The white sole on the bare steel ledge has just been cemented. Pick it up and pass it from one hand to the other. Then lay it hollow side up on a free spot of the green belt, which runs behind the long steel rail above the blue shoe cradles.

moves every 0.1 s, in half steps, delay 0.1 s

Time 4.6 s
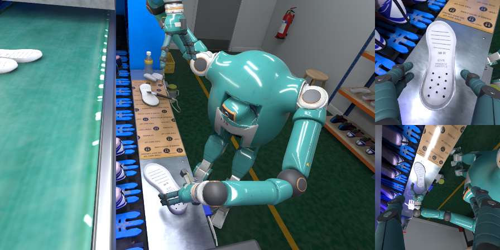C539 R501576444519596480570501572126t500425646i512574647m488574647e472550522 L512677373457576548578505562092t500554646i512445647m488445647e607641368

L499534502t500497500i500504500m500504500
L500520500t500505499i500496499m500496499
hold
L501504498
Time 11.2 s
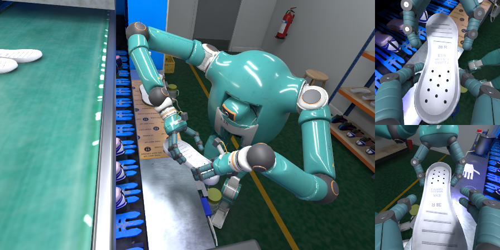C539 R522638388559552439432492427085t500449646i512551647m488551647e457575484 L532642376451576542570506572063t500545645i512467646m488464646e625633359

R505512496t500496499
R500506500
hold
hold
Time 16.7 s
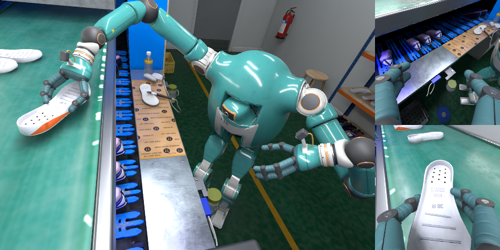C539 R417597386477557421403494524057t500461645i512533646m488538647e465553499 L571612364425558532544507590107t500563645i512439647m488438646e664632365

R453530502
R469524503
R483518500
R493510500
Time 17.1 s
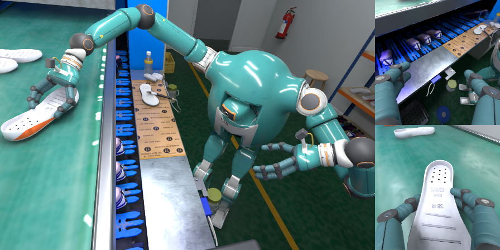C539 R408603386475557422404494526057t500461645i512533646m488538647e462559494 L571612364425558532544507590107t500563645i512439647m488438646e664632365

R498502499500502500500
hold
hold
hold
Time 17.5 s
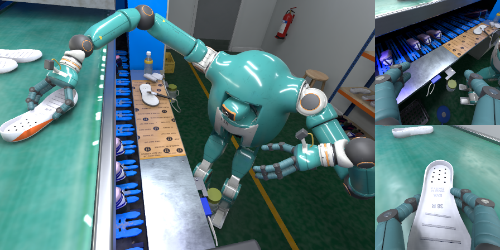C539 R407604386475557422404494527057t500461645i512533646m488538647e462559494 L571612364425558532544507590107t500563645i512439647m488438646e664632365

R502506501499500504500
R502510501498500506500
R500510500498500506500
R500512500498498506500
R502512501
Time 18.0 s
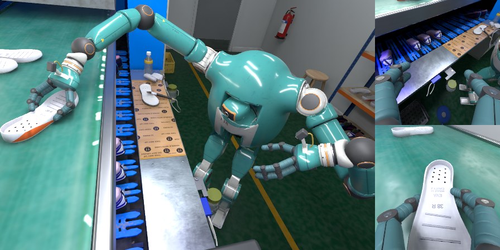C539 R407605386473555421404490527057t500461645i512533646m488538647e462559494 L571612364425558532544507590107t500563645i512439647m488438646e664632365

R500500500
hold
hold
hold
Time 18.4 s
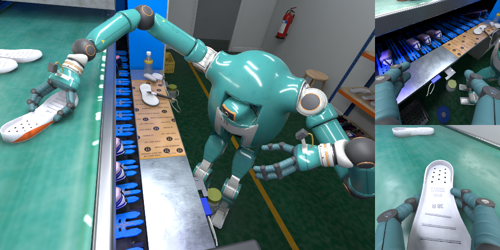C539 R407606385472555421404489526057t500461645i512533646m488538647e462559495 L571612364425558532544507590107t500563645i512439647m488438646e664632365

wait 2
Rt500512498i500494499m500487498
R500502500t500504500i500498500m500496500
Rt500499500i500501500m500501500
Rt500498500i500502500m500502500
Rt500497500i500503500m500503500
Rt500496500i500504500m500503500
R499502502t500488500i500517500m500511500
R499500502t500481500i500529499m500519499
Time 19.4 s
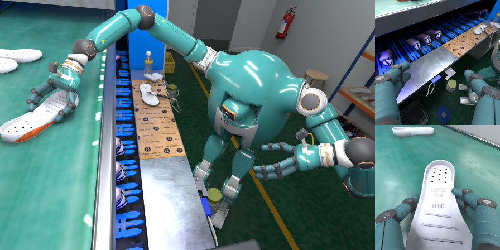C539 R407606386472555421404489526070t500454646i512539646m488545647e462559495 L571612364425558532544507590107t500563645i512439647m488438646e664632365

R501486503t500483500i500533498m500519500
R504470505t500486499i500517499m500512499
R507456515i500503500
R510446524t500497500i500496501
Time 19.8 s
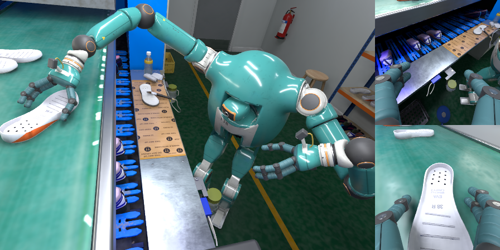C539 R408602387472555421404489526111t500437645i512567646m488562647e462558496 L571612364425558532544507590107t500563645i512439647m488438646e664632365

R516438537t500500501
R519436550t500501500
R522442559
R525450563e490540578
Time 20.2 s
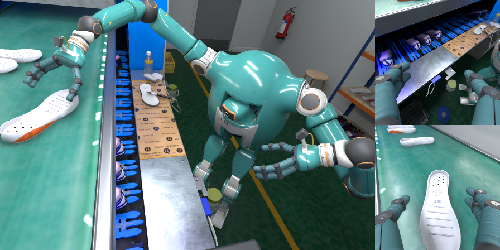C539 R411588396472554421404489526110t500436646i512563647m488563646e464555506 L571612364425557532544507590107t500563645i512439647m488438646e664632365

R524460557500498500500e477572569
R520470548
R517480536
R510486524
